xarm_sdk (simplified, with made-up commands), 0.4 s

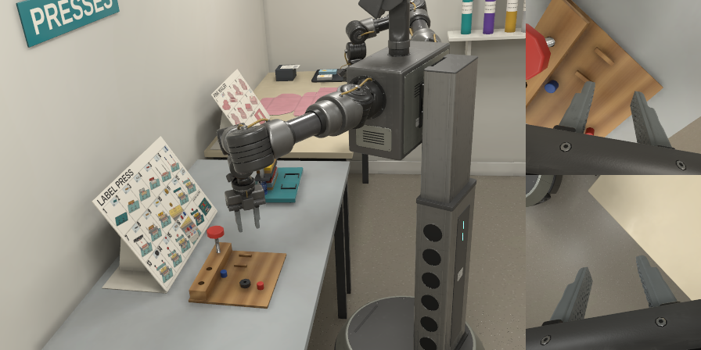R 461 -470 991, 0 0 -100, 99 -13 0, 52. L 306 485 903, 0 0 -100, -60 -80 0, 42. Base. Camera -687 1573 1759, 58 -69 -43, -79 -61 -9
right.set_servo_cartesian([460.9, -469.6, 991.3, 179.9, 0.1, 82.4])
right.set_gripper_position(401)
left.set_servo_cartesian([305.6, 485.1, 903.5, 179.9, -0.3, -37.2])
left.set_gripper_position(328)
base.move(0.0, 0.0, 0.0)

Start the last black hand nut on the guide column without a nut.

right.set_servo_cartesian([460.7, -469.9, 991.2, 179.9, 0.2, 82.4])
left.set_servo_cartesian([248.6, 582.4, 869.3, 180.4, 0.2, -29.6])
